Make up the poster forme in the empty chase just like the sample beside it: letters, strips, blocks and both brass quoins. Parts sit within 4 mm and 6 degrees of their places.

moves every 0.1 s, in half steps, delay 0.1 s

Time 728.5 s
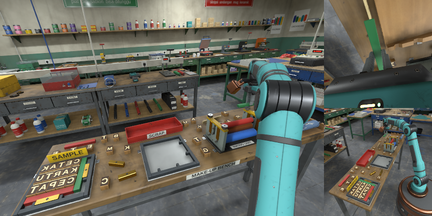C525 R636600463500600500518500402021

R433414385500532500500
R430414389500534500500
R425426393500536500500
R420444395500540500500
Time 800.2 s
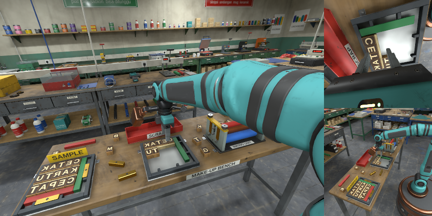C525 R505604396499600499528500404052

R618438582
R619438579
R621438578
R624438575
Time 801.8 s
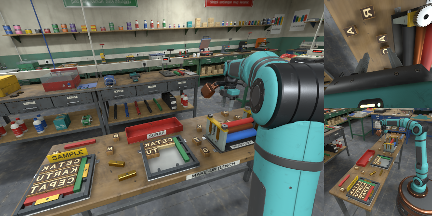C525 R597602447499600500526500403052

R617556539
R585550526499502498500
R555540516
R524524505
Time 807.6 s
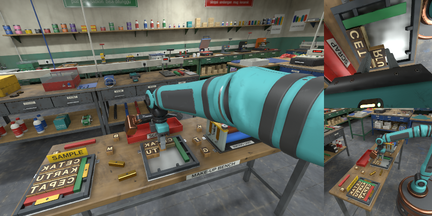C525 R494610383500600500528500404041

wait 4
R502498499
hold
hold
hold
R499514498
R499528498
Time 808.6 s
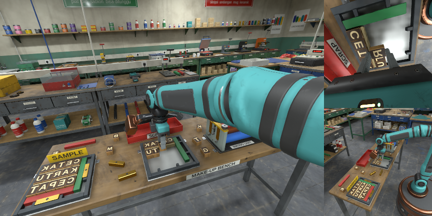C525 R494611383500600500528500404041

R498534501
R498524501
R496512502
R496506500
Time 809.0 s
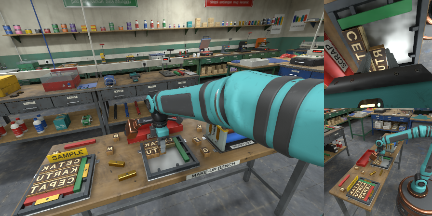C525 R494616383500600500528500404041

hold
hold
hold
R502496499500500500510
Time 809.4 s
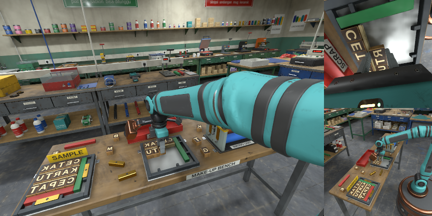C525 R493617383500600500528500404041

R502498499500500500506
hold
hold
hold
hold
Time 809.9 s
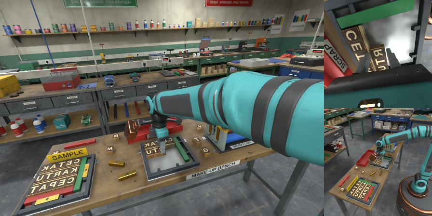C525 R493617383500600500528500404047

R513480501
R531462506
R564444518
R593438529
R617434539
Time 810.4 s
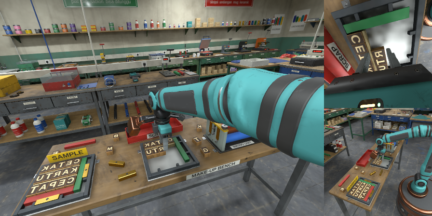C525 R501610385500600500528500404047

R626432544500500500505
R626430550
R626430554
R624432560
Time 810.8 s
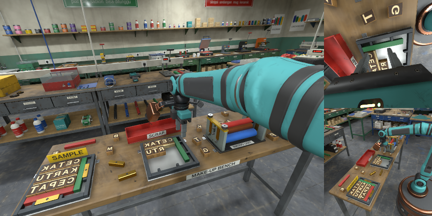C525 R523598394499600500528500404052

R621434563
R619442568
R617452574
R618472582
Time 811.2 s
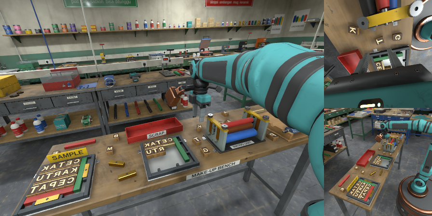C525 R544586406499600500528500404052

R618490586
R614514592
R609534595
R601550598
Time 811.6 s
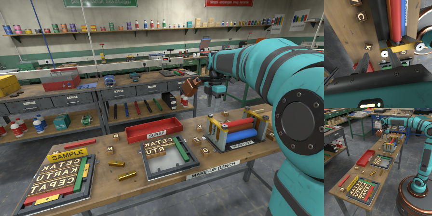C525 R565586422499600499528500404052

R598556599
R592558602
R587560606
R583560610
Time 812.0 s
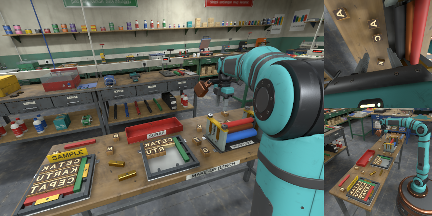C525 R583596440499600499528499404052

R579558612
R571556609
R562552597502498499500
R545544574
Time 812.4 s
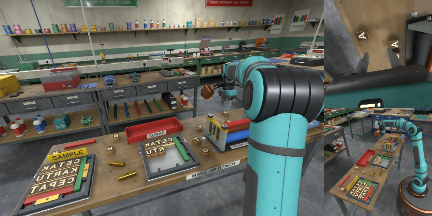C525 R597607461499600499528499404052

R527534547
R513520520
hold
hold
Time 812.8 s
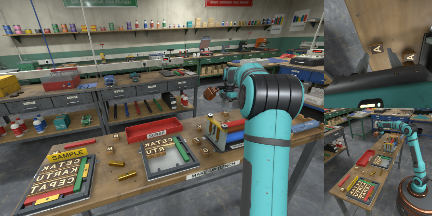C525 R602613469500600499529500404052

R499496498
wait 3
R498496496
R497494497
hold
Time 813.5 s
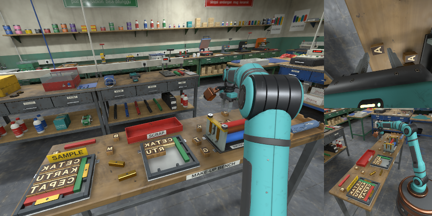C525 R602613469500600500529500404052

hold
hold
R498514496
R499530498
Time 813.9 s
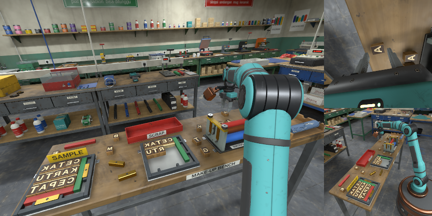C525 R602614469500600500529500404052

R499534498
R500522500
R498508496
hold
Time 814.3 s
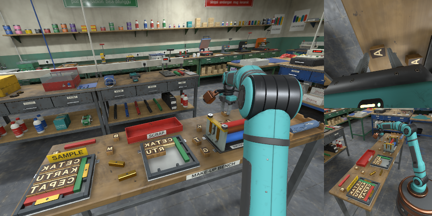C525 R602619470500600500529500404052

hold
hold
R499496498500500500483
hold
hold
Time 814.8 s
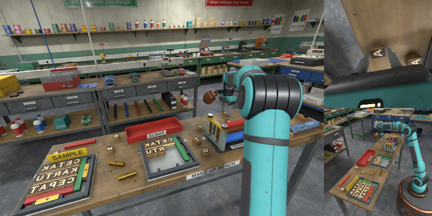C525 R602619469500600500529500404041

hold
R499496498500500500492
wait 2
R499474498
R496450495
R484434489
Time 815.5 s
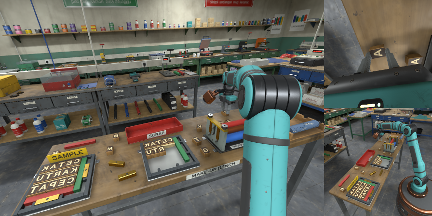C525 R602616470500600499529499404041

R464436478
R431448460
R398458442
R377466427
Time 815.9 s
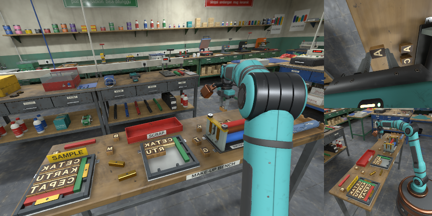C525 R591606464500600500529500404041

R369470419
R369476415
R370480410
R372484407
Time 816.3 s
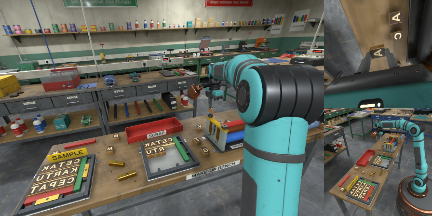C525 R568602449500600500529500404041

R375486404
R376490401
R377494398
R380498395
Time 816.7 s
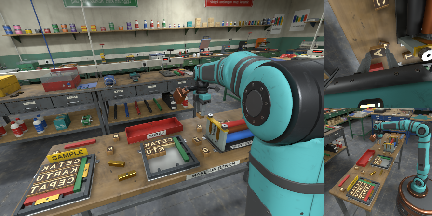C525 R545600431500600500529500404041

R383502392
R386506388
R390510386
R393514385
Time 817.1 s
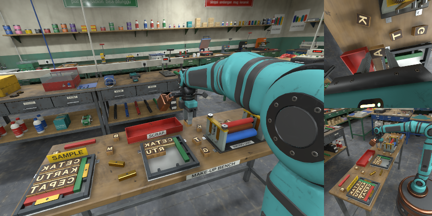C525 R524602411500600500529500404041

R395518384
R403522387
R416524397
R438528422
